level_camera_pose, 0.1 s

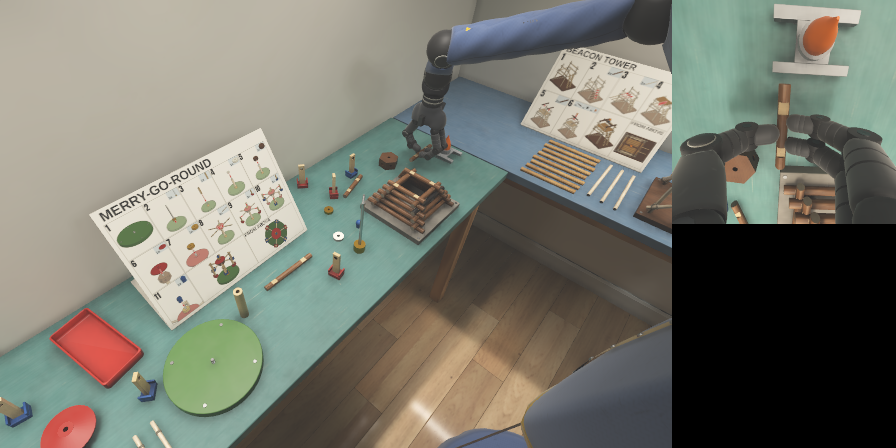R 291 740 1032, 0 100 -1, 72 -1 -69, 7, tips 0 -17 159, 15 12 160, -15 12 160. Base. Camera 783, 1 72 69, 100 -1 0
R573685508500600499572499431007t500500500i500500500m500500500 B500500500

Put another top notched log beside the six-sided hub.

R573692508500600500572500431000t500506497i500496498m500495498
